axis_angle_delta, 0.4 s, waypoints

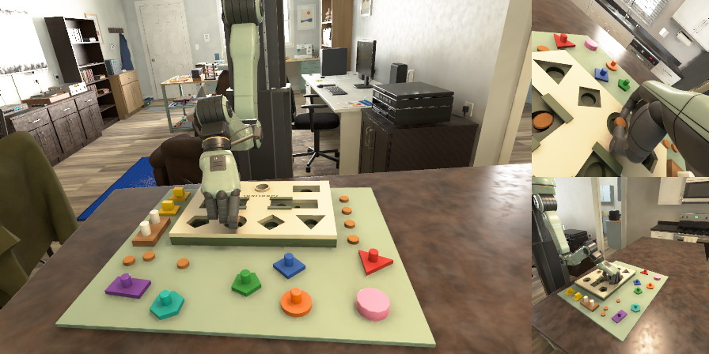R 630 37 42, 3 1 -100, 98 22 3, 8, tips 22 36 128, 24 73 131, 8 52 81, -13 50 72. Base. Camera 1224 211 426, -90 -14 -41, -12 99 -7

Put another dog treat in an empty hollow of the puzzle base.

position: 0.0 0.0 0.0; rotation: -0.01 -0.03 -1.00 0.5; gripper: 0.9; thumb: 0.0 -0.1 0.0; index: 0.0 0.1 0.0; middle: 0.0 0.0 0.0; ring: 0.0 0.0 0.0
base: 0.0 0.0 0.0
